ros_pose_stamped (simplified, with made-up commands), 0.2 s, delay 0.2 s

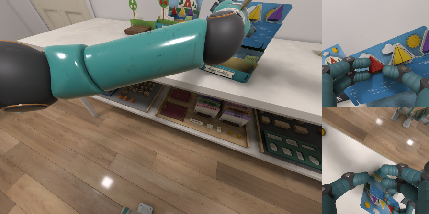R 436 -215 275, 0 0 -100, -48 88 0, 17, tips 0 -18 129, 12 16 131, -12 16 131. L 623 -55 156, 97 -22 1, -20 -87 -44, 18, tips 0 19 129, 12 -15 131, -12 -15 131. Base. Head 18 50. Camera 181 24 219, 61 20 -77, 31 -95 0
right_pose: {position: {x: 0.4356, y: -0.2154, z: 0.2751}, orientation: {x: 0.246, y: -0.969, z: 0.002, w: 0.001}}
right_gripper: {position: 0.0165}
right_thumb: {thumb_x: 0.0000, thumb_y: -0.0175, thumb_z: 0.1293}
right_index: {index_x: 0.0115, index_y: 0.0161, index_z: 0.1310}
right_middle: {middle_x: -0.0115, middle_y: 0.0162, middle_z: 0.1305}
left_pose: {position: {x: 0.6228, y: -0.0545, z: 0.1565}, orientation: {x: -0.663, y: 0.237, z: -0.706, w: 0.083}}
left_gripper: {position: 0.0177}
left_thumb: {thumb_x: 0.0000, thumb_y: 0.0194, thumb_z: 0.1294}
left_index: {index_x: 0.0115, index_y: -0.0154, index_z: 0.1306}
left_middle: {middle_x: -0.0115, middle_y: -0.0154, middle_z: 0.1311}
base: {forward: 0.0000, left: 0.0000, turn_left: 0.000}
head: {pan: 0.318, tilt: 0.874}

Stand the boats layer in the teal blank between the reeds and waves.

right_pose: {position: {x: 0.4357, y: -0.2153, z: 0.2753}, orientation: {x: 0.246, y: -0.969, z: 0.002, w: 0.001}}
right_thumb: {thumb_x: 0.0000, thumb_y: -0.0170, thumb_z: 0.1301}
right_index: {index_x: 0.0115, index_y: 0.0165, index_z: 0.1313}
right_middle: {middle_x: -0.0115, middle_y: 0.0160, middle_z: 0.1304}
left_pose: {position: {x: 0.6202, y: -0.0557, z: 0.1402}, orientation: {x: -0.661, y: 0.247, z: -0.705, w: 0.071}}
left_gripper: {position: 0.0142}
left_thumb: {thumb_x: 0.0000, thumb_y: 0.0174, thumb_z: 0.1284}
left_index: {index_x: 0.0115, index_y: -0.0134, index_z: 0.1296}
left_middle: {middle_x: -0.0115, middle_y: -0.0144, middle_z: 0.1311}
base: {forward: 0.0002, left: 0.0001, turn_left: 0.000}
